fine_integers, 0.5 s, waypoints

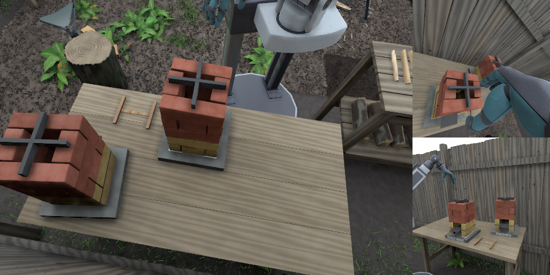R 320 -389 567, -2 1 -100, 57 -82 -2, 80, tips 15 0 122, 21 95 122, 4 95 123, -13 96 120, -28 95 102. Base. Camera 861 -567 990, -42 12 -90, 18 98 4
32031,-38886,56669,-29858,-9337,314,7985,1539,18,12192,2110,9488,12160,426,9518,12287,-1269,9559,11976,-2840,9506,10186,0,0,0

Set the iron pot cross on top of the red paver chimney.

done
